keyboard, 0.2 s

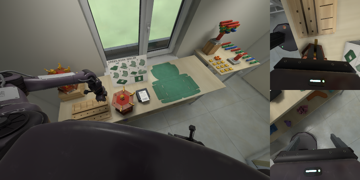R 294 685 48, 7 94 33, 97 0 -22, 110. L -257 689 328, 0 100 0, -7 0 100, 7. Base. Camera 873, 0 85 52, 100 0 0

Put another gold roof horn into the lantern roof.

L> d30 r12 w20 e13 x7
